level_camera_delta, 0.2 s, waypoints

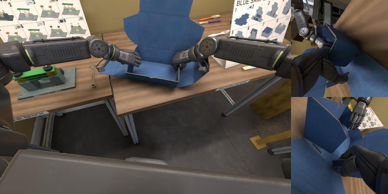R 165 447 459, 7 97 25, -97 0 26, 0, tips 13 29 104, 17 39 104, 4 41 103, -10 41 101, -23 50 91. L -67 417 465, 15 79 59, -97 0 24, 42, tips 13 -12 104, 18 -67 105, 4 -67 105, -10 -68 102, -23 -67 92. Base. Head 6 57. Camera 466, 0 84 54, 100 0 0

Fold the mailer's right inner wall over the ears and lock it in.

R501503501499500500500t502516495i499488494m500499500r500499500l500500500 L504512514500500500497t500500500i500501500m500501500r500502500l500500500 B500500500
